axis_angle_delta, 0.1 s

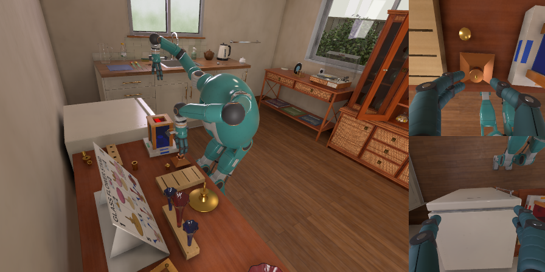R 324 -414 330, 0 0 -100, 0 100 0, 126, tips 0 -75 146, 12 74 147, -12 74 147. L 410 180 89, 0 0 -100, -3 -100 0, 45, tips 0 32 145, 12 -30 146, -12 -30 146. Base. Camera 818 1030 737, -47 -72 -51, -86 51 8

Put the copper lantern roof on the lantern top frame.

right position: 0.0 0.0 0.0; index: 0.0 0.0 0.0; middle: 0.0 0.0 0.0
left position: 0.0 0.0 -0.2; gripper: 4.5; thumb: 0.0 0.0 0.0; index: 0.0 -0.1 0.0; middle: 0.0 -0.1 0.0
base: 0.0 0.0 0.0
